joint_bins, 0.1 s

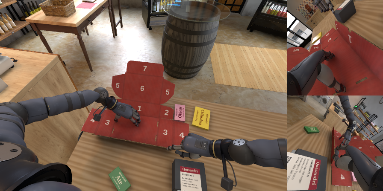R joints 91 40 -139 119 -6 -4 72, 355 -63 895, 3 18 -98, 11 98 18, 0, tips 32 78 94, 29 110 121, 5 40 64, -10 37 59, -22 38 55. L joints 34 56 -63 89 100 -48 -71, 447 241 814, 2 -3 -100, -16 99 -3, 96, tips 16 14 122, 21 -106 124, 4 -107 125, -13 -107 122, -28 -104 102. Torso joints 787. Base. Head 20 50. Camera 118 25 1494, 61 22 -76, 34 -94 0

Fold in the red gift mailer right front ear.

122 122 129 117 127 134 126 0 128 128 128 128 128 128 128 128 128 128 128 128 128 128 128 128 128 128 128 128 128 128 238 128 128 128 128 128 128 128 128 128 128 128 128 128 128 128 128 128 128 128 128 128
